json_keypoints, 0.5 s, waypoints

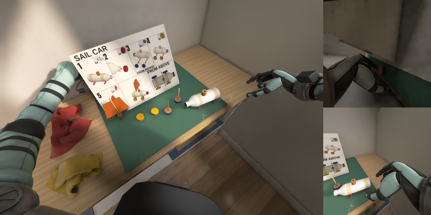R 523 -204 206, 12 63 -77, 98 -18 0, 32, tips 13 9 104, 13 70 105, 5 37 62. L 642 422 40, 50 7 -86, -33 94 -11, 33, tips 13 -8 104, 13 -71 105, 5 -37 63. Base. Head 11 42. Camera 193 17 514, 55 15 -82, 19 -98 -5
{"right": {"points": [509.1, -280.1, 298.5, 497.4, -199.7, 206.4, 548.5, -209.0, 206.5], "thumb": [13.1, 8.7, 104.1], "index": [12.9, 70.2, 105.0], "middle": [5.4, 36.5, 62.0]}, "left": {"points": [581.2, 413.1, 143.6, 632.9, 446.6, 37.3, 650.4, 396.8, 43.4], "thumb": [13.0, -8.1, 104.3], "index": [13.1, -70.6, 105.1], "middle": [5.3, -37.0, 62.6]}, "base": [0.0, 0.0, 0.000], "head": [0.198, 0.739]}

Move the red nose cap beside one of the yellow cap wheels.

{"right": {"points": [509.4, -280.2, 298.4, 497.6, -199.9, 206.3, 548.8, -209.2, 206.3], "thumb": [13.2, 8.5, 104.1], "index": [12.9, 70.4, 105.0], "middle": [5.5, 36.5, 62.1]}, "left": {"points": [608.4, 385.4, 135.4, 660.3, 418.6, 29.1, 677.6, 369.3, 35.1], "index": [13.1, -70.7, 105.1], "middle": [5.3, -36.3, 62.6]}, "base": [0.0, 0.1, 0.000]}
